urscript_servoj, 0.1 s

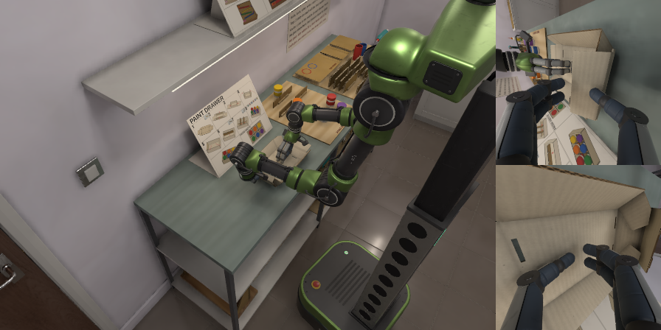R joints -22 19 59 -1 -78 -78, 517 48 884, -10 63 -77, -14 76 64, 12, tips 0 -14 143, 12 15 147, -12 15 147. L joints 15 4 87 12 -92 -96, 494 199 953, 13 -78 -62, -9 61 -79, 36, tips 0 25 144, 12 -28 146, -12 -28 147. Torso joints 806. Base. Camera -199 918 2062, 50 -46 -74, -69 -72 -2
servoj([-0.3838, 0.3320, 1.0337, -0.0116, -1.3540, -1.3544]) # right
rq_move(230) # right
set_thumb([0.000, -0.014, 0.143]) # right
set_index([0.012, 0.015, 0.147]) # right
set_middle([-0.012, 0.015, 0.147]) # right
servoj([0.2690, 0.0742, 1.5142, 0.2086, -1.6068, -1.6777]) # left
rq_move(182) # left
set_thumb([0.000, 0.025, 0.144]) # left
set_index([0.012, -0.028, 0.146]) # left
set_middle([-0.012, -0.028, 0.147]) # left
set_torso([0.806])
set_base([0.000, 0.000, 0.0000])

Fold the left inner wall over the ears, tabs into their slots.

servoj([-0.3885, 0.3426, 0.9738, -0.0003, -1.3157, -1.3542]) # right
rq_move(161) # right
set_thumb([0.000, -0.048, 0.149]) # right
set_index([0.012, 0.016, 0.147]) # right
set_middle([-0.012, 0.016, 0.147]) # right
servoj([0.2972, 0.0843, 1.4930, 0.1800, -1.6034, -1.7075]) # left
rq_move(176) # left
set_thumb([0.000, 0.029, 0.145]) # left
set_index([0.012, -0.027, 0.146]) # left
set_middle([-0.012, -0.027, 0.147]) # left
set_torso([0.805])
set_base([0.000, 0.000, -0.0002])
